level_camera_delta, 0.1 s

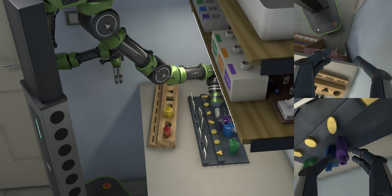R 311 1240 1516, 37 91 -19, 46 0 89, 43, tips 0 -30 145, 12 30 147, -12 29 146. L -220 1169 1813, 0 100 0, -19 -1 98, 60, tips 0 39 145, 12 -38 146, -12 -38 146. Base. Camera 2108, -3 59 81, 100 5 0

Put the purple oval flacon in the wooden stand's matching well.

R500507500500500500501t500500500i500500500m500500500 L500500500500500500501t500501500i500500500m500500500 B500500500
